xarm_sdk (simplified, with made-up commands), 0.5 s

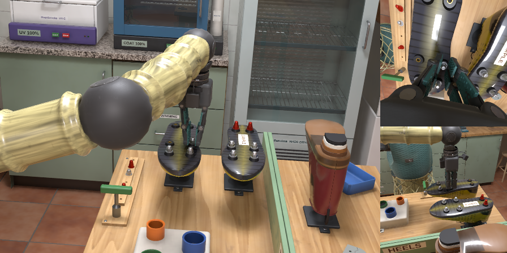R 679 208 180, 1 1 -100, 100 -10 1, 17. Camera 685 -1071 763, -1 92 -40, 100 3 5
arm.set_servo_cartesian([679.0, 207.8, 179.7, 179.6, -0.5, 84.3])
arm.set_gripper_position(126)

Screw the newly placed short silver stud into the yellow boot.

arm.set_servo_cartesian([678.8, 207.5, 179.2, 179.5, 0.0, 144.3])
